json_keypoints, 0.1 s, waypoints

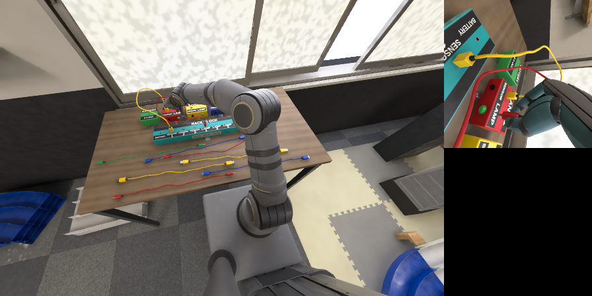R 594 244 110, 46 -22 -86, 42 91 0, 1, tips 13 30 104, 13 50 105, 6 38 53. Base. Camera 7 144 625, 52 -11 -85, -21 -98 0
{"arm": {"points": [538.9, 270.2, 212.9, 589.7, 234.2, 109.8, 598.8, 253.6, 109.7], "thumb": [12.7, 29.9, 104.5], "index": [13.4, 50.2, 105.0], "middle": [5.6, 37.8, 52.9]}, "base": [0.0, 0.0, 0.000]}

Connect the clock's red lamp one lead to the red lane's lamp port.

{"arm": {"points": [591.8, 277.5, 198.7, 640.3, 243.4, 93.9, 649.0, 262.0, 93.9], "thumb": [14.4, 41.9, 100.3], "index": [15.1, 39.3, 101.0], "middle": [5.6, 37.8, 52.8]}, "base": [0.1, -0.9, 0.000]}
